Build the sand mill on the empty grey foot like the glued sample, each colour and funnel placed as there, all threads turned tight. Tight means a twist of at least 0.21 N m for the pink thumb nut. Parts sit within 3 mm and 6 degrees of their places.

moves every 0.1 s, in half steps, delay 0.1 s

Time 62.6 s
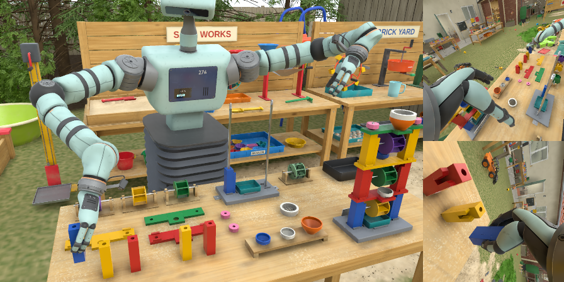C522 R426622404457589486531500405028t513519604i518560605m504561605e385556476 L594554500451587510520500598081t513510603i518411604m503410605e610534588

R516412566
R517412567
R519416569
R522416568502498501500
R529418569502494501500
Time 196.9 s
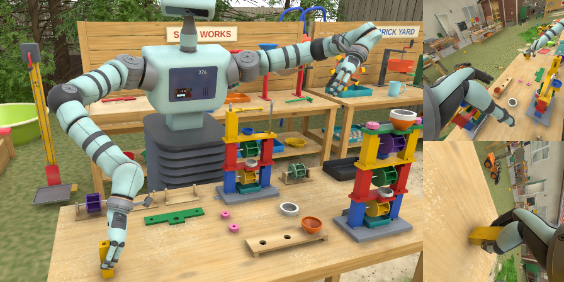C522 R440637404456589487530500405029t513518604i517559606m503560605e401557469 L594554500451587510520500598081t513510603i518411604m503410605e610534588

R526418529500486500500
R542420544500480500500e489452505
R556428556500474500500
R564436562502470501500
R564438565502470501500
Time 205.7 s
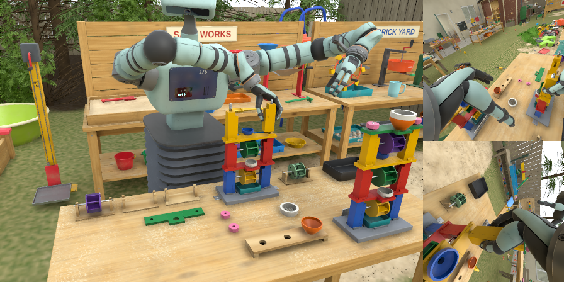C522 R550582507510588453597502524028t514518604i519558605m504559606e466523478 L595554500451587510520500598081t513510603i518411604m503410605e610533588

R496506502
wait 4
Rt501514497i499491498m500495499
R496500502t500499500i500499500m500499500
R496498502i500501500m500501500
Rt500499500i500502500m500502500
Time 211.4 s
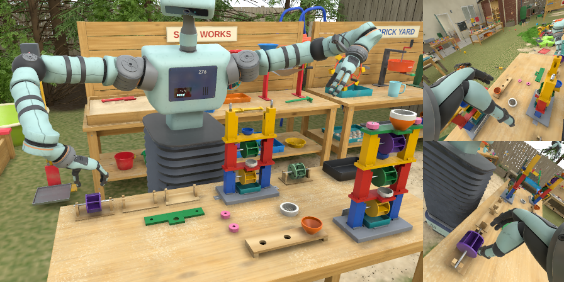C522 R412619463491596526595500532052t513507605i518571606m503572606e365541496 L594554500451587510520500598081t513510603i518411604m503410605e610533588

R495538514
R495554516
R496562519
R495552516500500500500
R496534512
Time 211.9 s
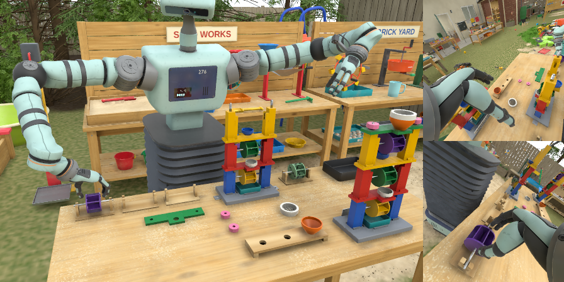C522 R411633467491596526595500532052t513507605i518571606m503572606e365547495 L594554500451587510520500598081t513510603i518411604m503410605e610534588

R498514506
R499502504
hold
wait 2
Rt500505500i499496500m500494500
hold
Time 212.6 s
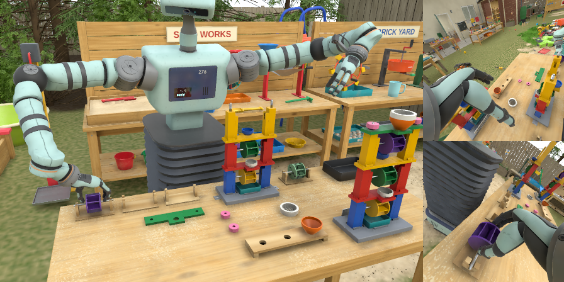C522 R411635468491596526595500532052t513507605i518571606m503572606e365548495 L594554500451587510520500598081t513510603i518411604m503410605e610533588

Rt500505500m500494500
Rt500504500i500495500m500494499
Rt500504500m500494499
Rt500499500i500495500m500499500
Ri500494500
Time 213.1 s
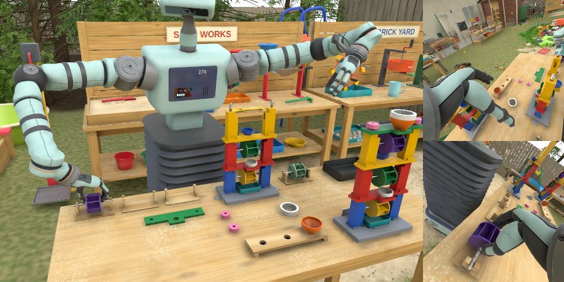C522 R411635468491596526595500532040t513512605i518565606m503564606e365548495 L594554500451587510520500598081t513510603i518411604m503410605e610533588

Rt500501500i500498500m500499500
Rt500513498i500493498m500495498
Rt501524495i500488497m500492498
Rt502530492i500483495m501491497
Rt502528493
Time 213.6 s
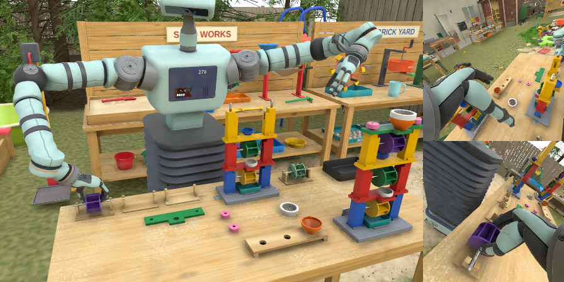C522 R411635468491596526595500532037t513513604i518562605m503563605e365548495 L594554500451587510520500598081t513510603i518411604m503410605e610533588

R499482502t503528492i499482495m500489497
R499452502m500489497
R511428508
R530414517
R550414527
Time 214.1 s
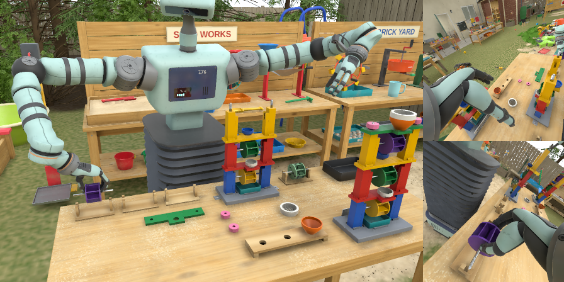C522 R413624468491596526595500532036t513513604i517562605m503562605e364543497 L594554500451587510520500598081t513510603i518411604m503410605e610533588

R566424536
R575432540
R578434542
R578434542
R578434542
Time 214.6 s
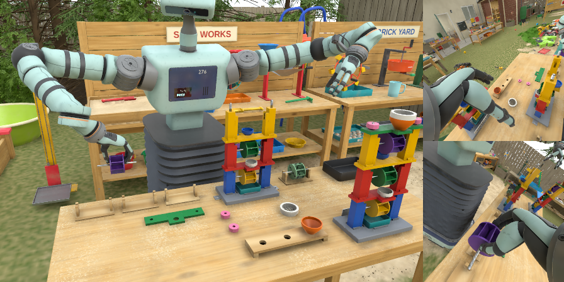C522 R432605478491596526595501532036t514513604i517562605m503562605e363534500 L594554500451587510520500598081t513510603i518411604m503410605e610534588

R579434541
R579434541
R578434542
R578436542e535500456
R579436541500500497500e545500449
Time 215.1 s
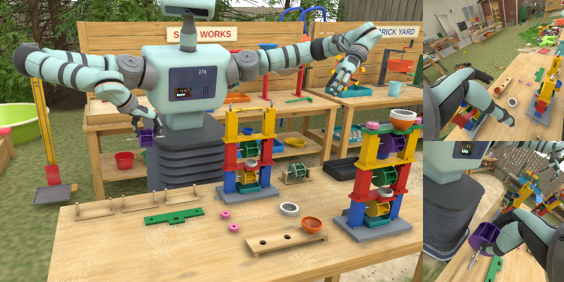C522 R453587489491596526595501532036t514513604i517562605m503562605e368534494 L594554500451587510520500598081t513510603i518411604m503410605e610534588

R581438542497500498500
R585444543491500496500
R587448544486500492500
R590454544482502491500
R594460544475500489500
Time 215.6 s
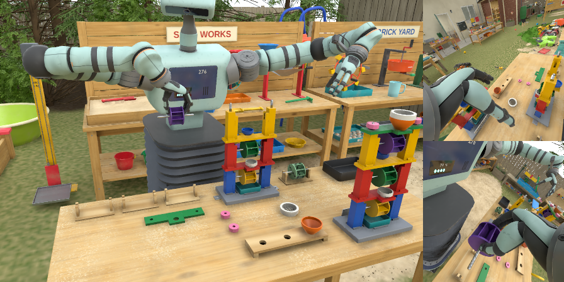C522 R479571501494599515595501532036t514513604i517562605m503562605e388532476 L594554500451587510520500598081t513510603i518411604m503410605e610533588

R595466543471500489500
R592472540468500486500e611454470
R586480538466500485500e609452483
R580486534463500486500e608452495
R576488531463500486500
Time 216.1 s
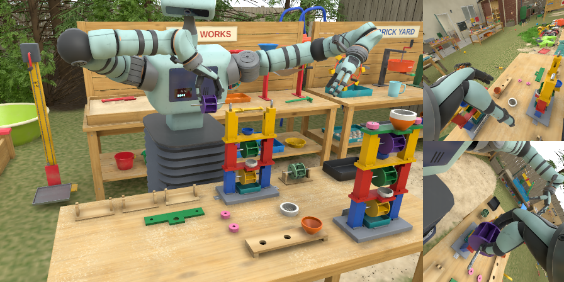C522 R502566510503599488595501532036t514513604i517562605m503562605e413522469 L595554500451587510520500598081t513510603i518411604m503410605e610534588

R574488532465500487500
R574492527465500487500
R577492520463500486500
R573496499469498487500
R564502470477498491500
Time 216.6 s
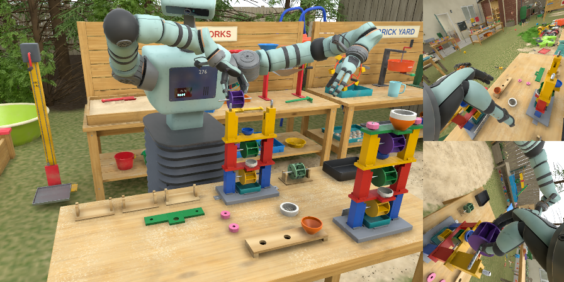C522 R524563515514589456595501532036t514513604i517562605m503562605e442510475 L595554500451587510520500598081t513510603i518411604m503410605e610533588

R547506450485500494500
R528508449
R513506462t501528492
R503500482
hold
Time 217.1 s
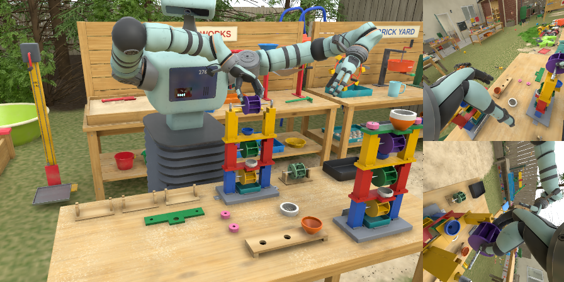C522 R533565504517584449595501532036t514513604i517562605m503562605e447515474 L595554500451587510520500598081t513510603i518411604m503410605e610533588

hold
hold
hold
hold
hold
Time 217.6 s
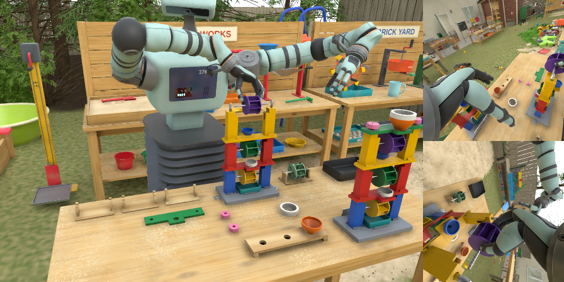C522 R533565504517584449595501532036t513513604i517562605m503562605e447515473 L595554500451587510520500598081t513510603i518411604m503410605e610533588

hold
R496496502
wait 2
R496508502498498499500
R498520503
R498524503500498500500
R499524502
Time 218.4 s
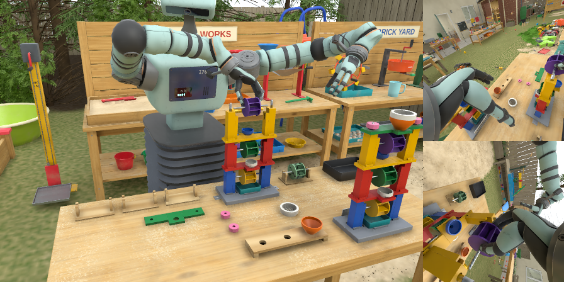C522 R533568504518584448594500533036t513513604i517562605m503562605e448518472 L595554500451587510520500598081t513510603i518411604m503410605e610533588

R497526500
R496526502
R496528502
R496526502
R496516502
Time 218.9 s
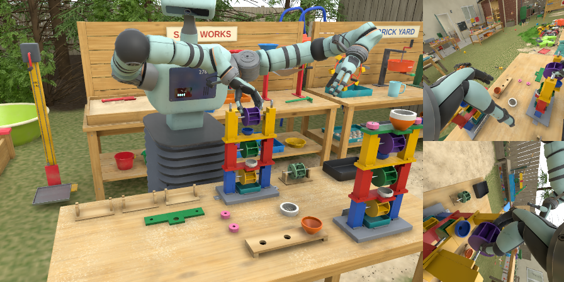C522 R533575504518584448594501533036t513513604i517562605m503562605e449523471 L595554500451587510520500598081t513510603i518411604m503410605e610533588

hold
R499498502
hold
hold
hold
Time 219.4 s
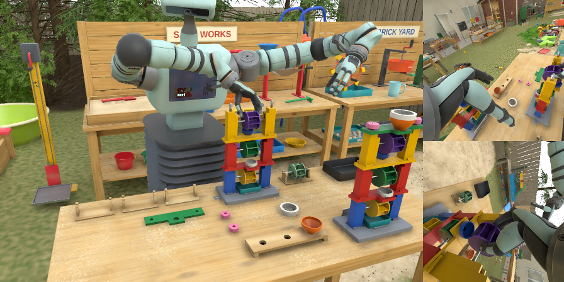C522 R533578504518584448594501533036t513513604i517562605m503562605e450524471 L595554500451587510520500598081t513510603i518411604m503410605e610533588

R496496502t500515498i500491499m500495499
Rt500499500i500499500m500499500
R496494502i500501500m500501500
Rt500499500i500502500m500502500
R498494503t500499500i500502500m500502500
R498494503t500498500i500503500m500503500
R498494503t500494500i500508500m500508500
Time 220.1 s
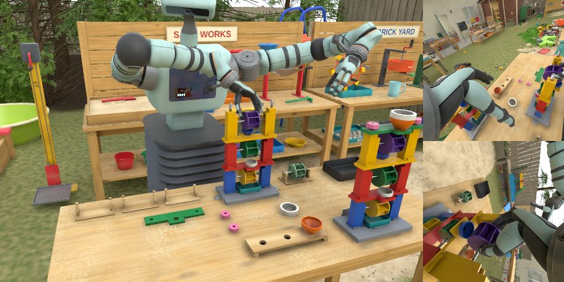C522 R533577504518584448594501533042t513510605i518565606m503565606e450524471 L595554500451587510520500598081t513510603i518411604m503410605e610533588

R495490506t500490500i500513500m500513500
R491474516t500491500i500511500
R485456524
R469440522503508500500
R450432510507518500500
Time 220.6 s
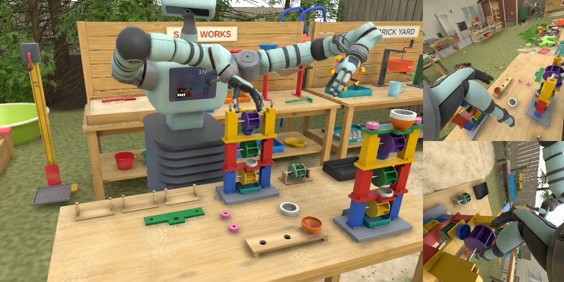C522 R532572507518584448594500533065t513500605i518578606m503577606e450519472 L595554500451587510520500598081t513510603i518411604m503410605e610533588

R441440479509526502500m500501500
R445454447510532503500
R459468418513534502500
R474482404512532501500
R477504413510532500500
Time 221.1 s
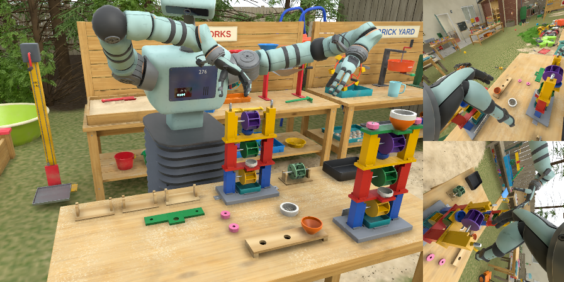C522 R519559498505588454600499509067t513499605i518578606m503579606e433508474 L594554500451587510520500598081t513510603i518411604m503410605e610533588

R471526431511534498500
R466542448511534498500
R462552460511534498500
R459560468512534497500
R459564472511536495500
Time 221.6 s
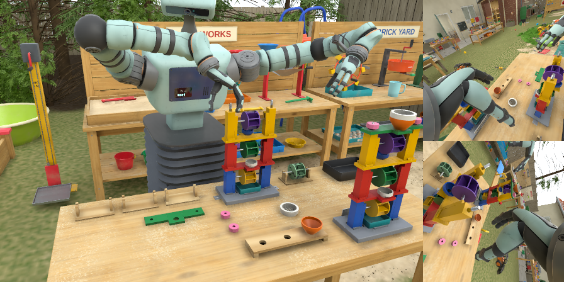C522 R511567480493593465597499477067t513499605i518578606m503579606e423514471 L595554500451587510520500598081t513510603i518411604m503410605e610533588

R456566475511536495500
R455568480509534494500
R455570480509534494500
R455570480510534493500
R455570480509534492500
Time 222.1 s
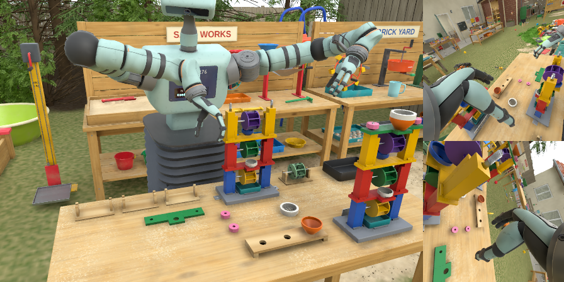C522 R499587473488597478584498446067t513499605i518578606m503579606e417524468 L595554500451587510520500598081t513510603i518411604m503410605e610533588

R455570480509534492500
R455568480509534492500
R455568480507534490500
R455570480505534489500
R455570480505534489500
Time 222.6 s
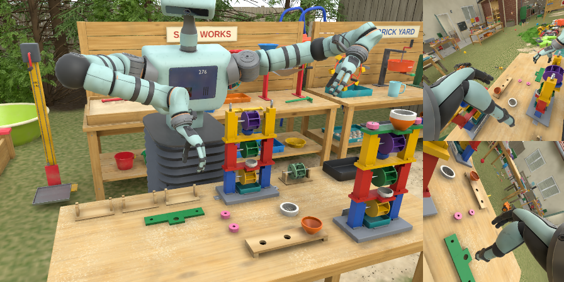C522 R487607467491599490562498422067t513499605i518578606m503579606e410538466 L595554500451587510520500598081t513510603i518411604m503410605e610533588

R455570480505534489500
R457568481505532489500
R463552486503526492500
R474534491502518494500
R488516496
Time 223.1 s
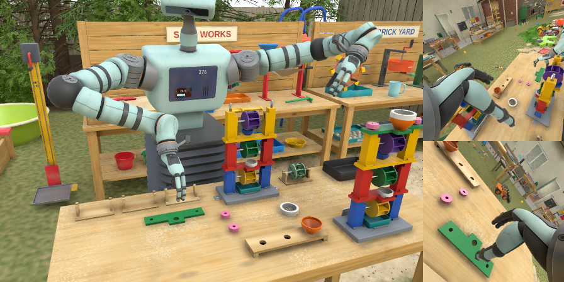C522 R476626462499600497536498407067t513499605i518578606m503579606e402552468 L595554500451587510520500598081t513510603i518411604m503410605e610533588

R496504499498502499500
hold
hold
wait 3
R500496500
Re507494498
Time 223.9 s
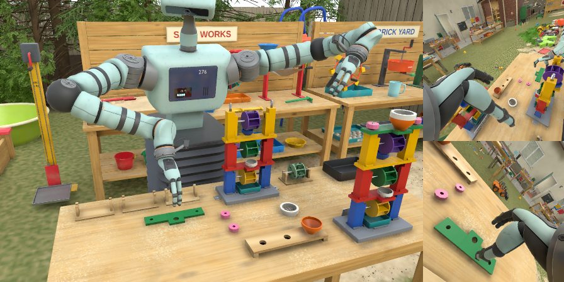C522 R475629461501600497532497405067t513499605i518578606m503579606e401554468 L595554500451587510520500598081t513510603i518411604m503410605e610533588

hold
hold
R499522502
R499548502
R499566502501502498500
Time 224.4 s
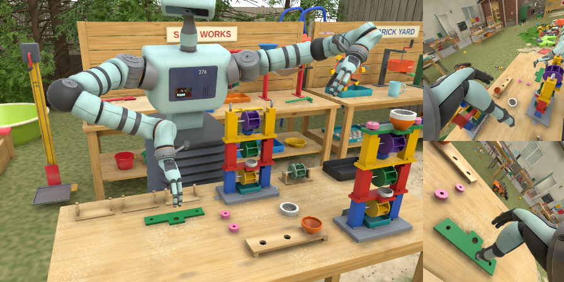C522 R475631461501600497532497405067t513499605i518578606m503579606e402555468 L595554500451587510520500598081t513510603i518411604m503410605e610533588

R499570502e516548502
R499554502
R499534502
R499516502
Rt500501500
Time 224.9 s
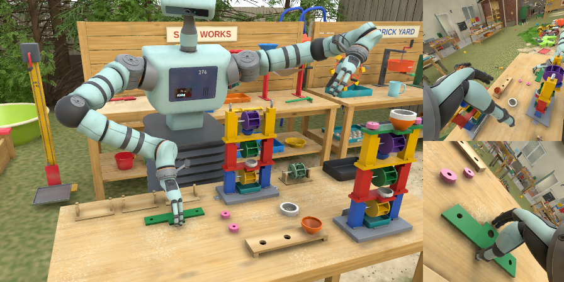C522 R476647461501600498531497405067t513499604i518578606m503579606e405566469 L595554500451587510520500598081t513510603i518411604m503410605e610534588

hold
Rt500501500
hold
hold
hold
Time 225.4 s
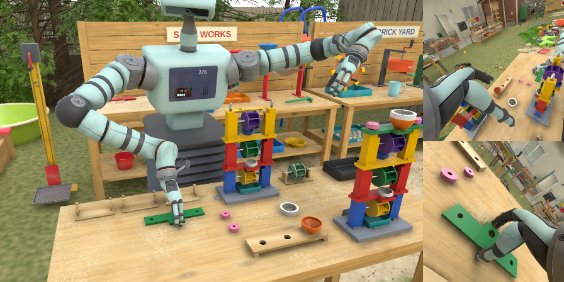C522 R476647461501600498531498405067t513499604i518578606m503579605e405566469 L595554500451587510520500598081t513510603i518411604m503410605e610534588

Rt500507500i500497500m500495500
Rt500506500
Rt500507501i500496500
Rt500507501i500497500m500495500
Ri500496500m500495500
Ri500496500m500495500
Ri500496500m500495500
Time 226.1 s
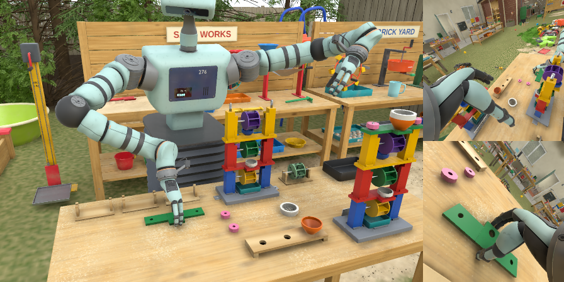C522 R476647461501600498531498405061t512500604i518573606m503574605e405566469 L595554500451587510520500598081t513510603i518411604m503410605e610534588

Rt500506500i500496500m500495500
Ri500496500m500495500
Rt500501500i500496500m500495500
Ri500496499m500495500
Ri500496499m500495500
